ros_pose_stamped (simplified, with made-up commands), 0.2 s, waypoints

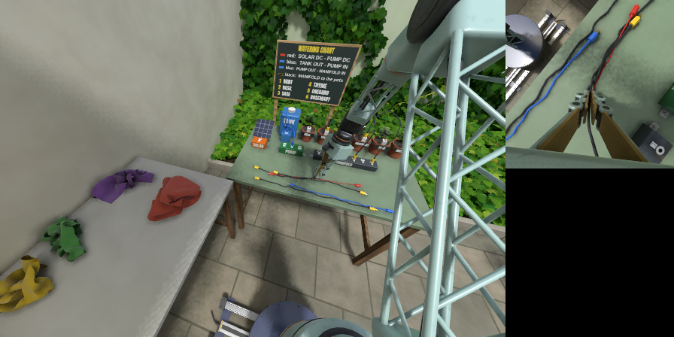R 793 74 46, -9 15 -98, 86 51 0, 5. Base. Camera 56 235 782, 65 22 -73, 31 -95 0
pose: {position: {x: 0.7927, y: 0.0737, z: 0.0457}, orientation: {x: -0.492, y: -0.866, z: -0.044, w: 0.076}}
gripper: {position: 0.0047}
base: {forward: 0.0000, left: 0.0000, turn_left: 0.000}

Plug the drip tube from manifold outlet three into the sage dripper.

pose: {position: {x: 0.7912, y: 0.0700, z: 0.0482}, orientation: {x: -0.494, y: -0.865, z: -0.045, w: 0.078}}
gripper: {position: 0.0000}
base: {forward: 0.0001, left: -0.0002, turn_left: 0.000}
